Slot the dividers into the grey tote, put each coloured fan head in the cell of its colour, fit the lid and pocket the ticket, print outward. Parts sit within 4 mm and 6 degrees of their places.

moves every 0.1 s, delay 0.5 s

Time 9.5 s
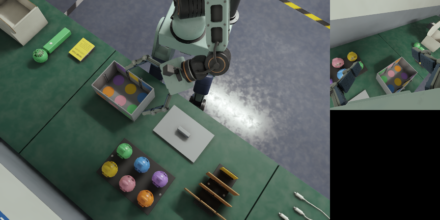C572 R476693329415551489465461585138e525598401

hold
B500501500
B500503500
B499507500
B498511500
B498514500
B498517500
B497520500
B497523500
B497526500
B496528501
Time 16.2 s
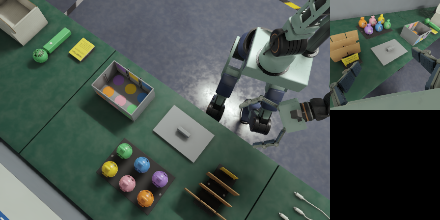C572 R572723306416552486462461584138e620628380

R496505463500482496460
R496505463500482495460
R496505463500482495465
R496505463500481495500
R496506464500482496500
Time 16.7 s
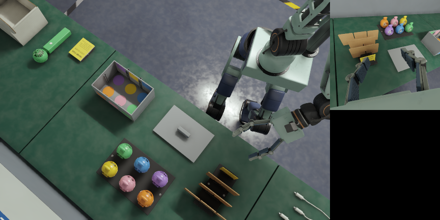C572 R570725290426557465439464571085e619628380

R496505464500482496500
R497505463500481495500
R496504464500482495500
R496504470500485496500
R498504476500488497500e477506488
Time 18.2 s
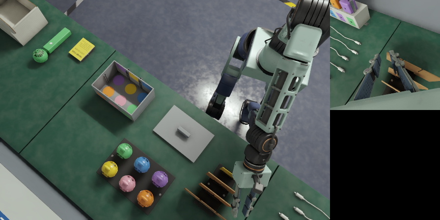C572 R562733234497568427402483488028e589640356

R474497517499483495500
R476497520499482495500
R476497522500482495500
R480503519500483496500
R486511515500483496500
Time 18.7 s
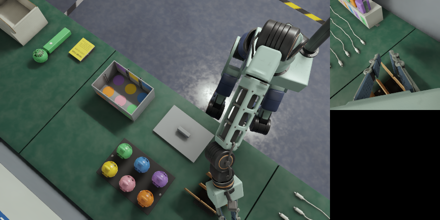C572 R550733229526568431410491457028e571654348

R491518510500484496500e482545479
R497521505500486496500e489544477
R502515501500491498500e494531482
R501507500500496499500
hold
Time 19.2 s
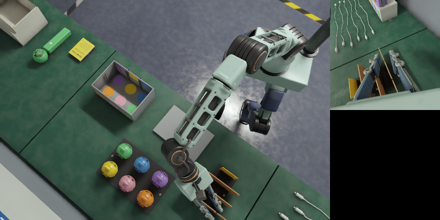C572 R538734239552564444429497430028e556671345

hold
R500500499500501500485
R501505500
R501512500
R500516500
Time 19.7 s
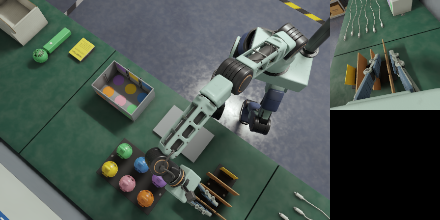C572 R538741241562562453440500420028e553685338

R500517500501500500500
R500515500
R501513500
R501508500500501500500
hold
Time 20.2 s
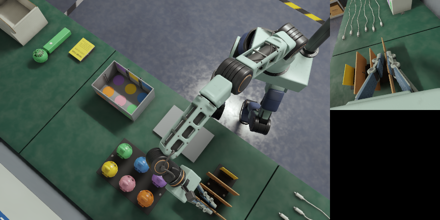C572 R538745241562562452439500421013e553685338

hold
R499499500500500500487
hold
hold
hold
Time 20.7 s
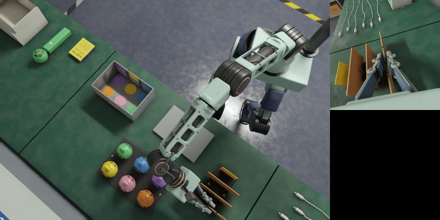C572 R538750241562563452438501421013e552687337

hold
hold
R500498500
R500487500
R500473501
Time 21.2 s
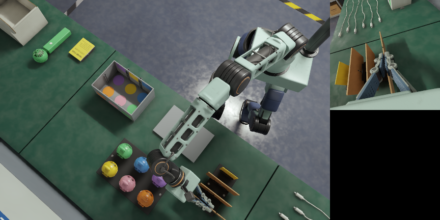C572 R538750241562563452438500421002e552687338

R498459504502503499500
R494453509504506498500
R485457520504509497500
R478467530504511497500
R472479537504514497500
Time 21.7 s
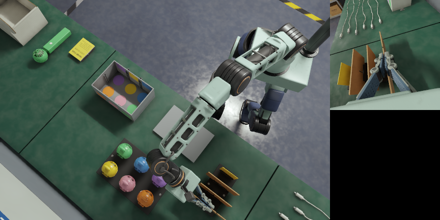C572 R538744241562563452438500421002e553685338

R471489539505516498500e503467535
R471497540505517499500e505469535
R471499540504517500500e509472531
R473500537503517501500
R473500536503518502500
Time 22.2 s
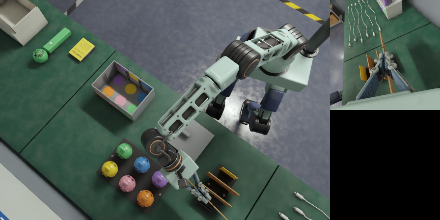C572 R531725251556563447427508432002e555672345

R476500533503518502500
R477500530503518502500
R479500528503517501500
R480501528503517502500
R480500526502517502500
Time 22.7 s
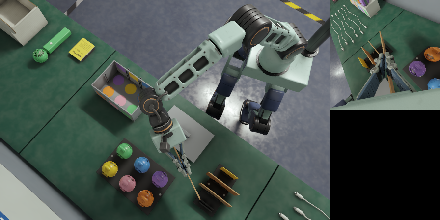C572 R514724274535567434408512463002e561653365

R480500526502518502500
R481501525502518502500
R482500524502518503500
R483499522502518503500
R484500522502518502500
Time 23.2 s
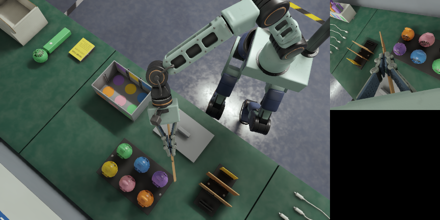C572 R502724290509571430401510496002e570644373

R484501522502518502500
R484500521501518503500
R485500520501518503500
R486500520501518503500
R486500520501518502500
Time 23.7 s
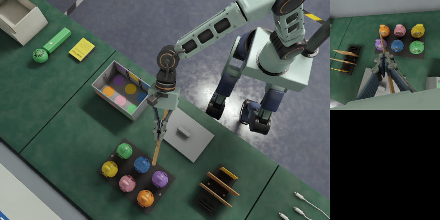C572 R493724303483572433405505530002e579638377

R486501519501518502500
R486501519501518502500
R486500519501518503500
R487500519501518503500
R487501518501518502500
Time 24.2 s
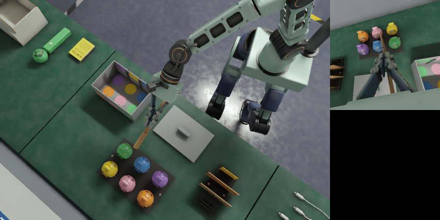C572 R484724314459572444420501560002e587634379

R488501517501518502500
R488501517501518502500
R488500518500519503500
R487501517500519503500
R488501517500518502500
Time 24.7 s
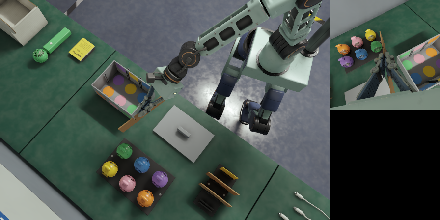C572 R478724323441570460442498582002e591633377

R488500517500518502500
R488499517500519502500e512524444
R489499516500519502500e512531440
R489498515500519503500e509537442
R489499517500519503500
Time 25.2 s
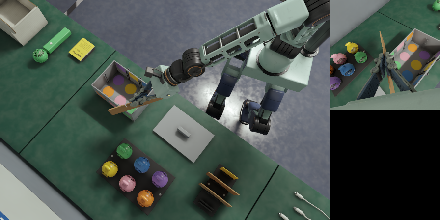C572 R471724333428568482472496596002e596635364

R489500516500518502500
R489501515500518502500
R490501516500518502500
R490502516500519502500
R490502515499518501500
